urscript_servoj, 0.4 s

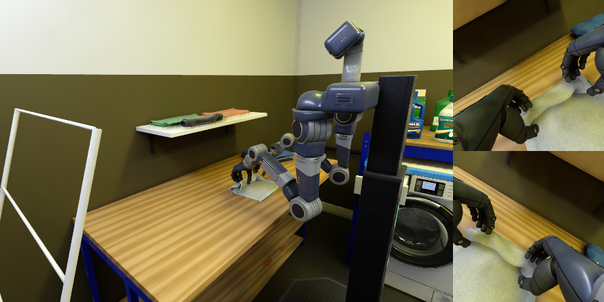R joints 4 6 -21 112 3 -73 17, 467 -68 868, 8 22 -97, 99 8 10, 37, tips 15 21 124, 21 72 125, 4 72 125, -12 73 121, -28 75 109. L joints -36 6 22 112 1 -73 12, 466 71 867, 8 -22 -97, -99 8 -10, 35, tips 15 -21 125, 21 -72 126, 4 -72 126, -13 -72 122, -28 -75 109. Torso joints 580. Base. Camera -224 986 1354, 64 -72 -28, -75 -66 -3
servoj([0.0724, 0.1057, -0.3695, 1.9468, 0.0540, -1.2687, 0.2933]) # right
rq_move(158) # right
set_thumb([0.015, 0.021, 0.124]) # right
set_index([0.021, 0.072, 0.125]) # right
set_middle([0.004, 0.072, 0.125]) # right
set_ring([-0.012, 0.073, 0.121]) # right
set_little([-0.028, 0.075, 0.109]) # right
servoj([-0.6325, 0.1032, 0.3863, 1.9477, 0.0259, -1.2719, 0.2133]) # left
rq_move(161) # left
set_thumb([0.015, -0.021, 0.125]) # left
set_index([0.021, -0.072, 0.126]) # left
set_middle([0.004, -0.072, 0.126]) # left
set_ring([-0.013, -0.072, 0.122]) # left
set_little([-0.028, -0.075, 0.109]) # left
set_torso([0.580])
set_base([0.000, 0.000, 0.0000])

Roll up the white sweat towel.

servoj([0.0702, 0.2111, -0.3600, 1.8561, 0.1018, -1.3184, 0.2960]) # right
rq_move(157) # right
set_thumb([0.015, 0.020, 0.124]) # right
set_index([0.021, 0.073, 0.125]) # right
servoj([-0.5942, 0.2076, 0.4002, 1.8563, 0.0369, -1.3227, 0.1490]) # left
set_index([0.021, -0.073, 0.125]) # left
set_middle([0.004, -0.073, 0.126]) # left
